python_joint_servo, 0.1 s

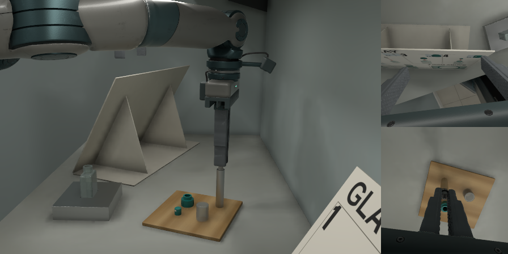R joints 97 -10 -97 52 -79 87 -118, 676 150 116, 0 0 -100, 0 -100 0, 11. L joints 144 62 -112 125 -56 98 -119, 405 332 319, 0 0 -100, 0 -100 0, 128. Torso joints 626. Camera 797 -583 367, -24 94 -24, 97 25 1
right.servo_j([1.692, -0.174, -1.700, 0.914, -1.384, 1.524, -2.063])
right.gripper.move(0.011)
left.servo_j([2.505, 1.086, -1.958, 2.188, -0.974, 1.709, -2.082])
left.gripper.move(0.128)
torso.move(0.626)

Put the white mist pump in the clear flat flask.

right.servo_j([1.757, -0.182, -1.664, 0.885, -1.349, 1.588, -2.081])
right.gripper.move(0.000)
